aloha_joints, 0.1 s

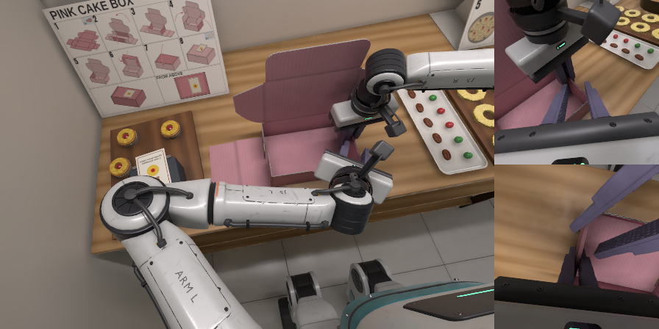R joints 94 11 -104 80 -84 79 -114, 488 -26 26, 0 -3 -100, -4 100 -3, 8. L joints 85 36 -103 135 25 -64 80, 431 -13 91, 61 -48 -63, -61 -79 1, 35. Torso joints 323. Base. Camera 209 248 627, 41 0 -91, -17 -98 -8
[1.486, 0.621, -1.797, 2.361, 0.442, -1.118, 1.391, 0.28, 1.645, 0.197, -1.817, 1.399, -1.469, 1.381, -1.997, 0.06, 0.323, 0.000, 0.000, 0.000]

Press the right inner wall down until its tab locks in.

[1.477, 0.621, -1.811, 2.352, 0.444, -1.120, 1.382, 0.27, 1.642, 0.176, -1.830, 1.379, -1.476, 1.397, -2.005, 0.05, 0.322, 0.000, 0.000, 0.000]
